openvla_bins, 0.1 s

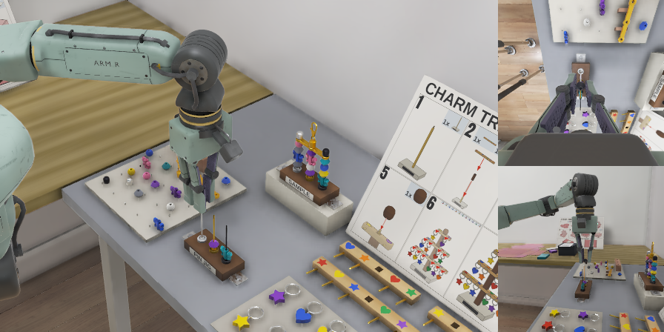R -76 46 1286, -2 80 60, 76 -38 53, 15. Base. Camera 935, 2 -79 -61

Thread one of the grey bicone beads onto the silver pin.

128 132 131 128 127 127 20 128 128 128
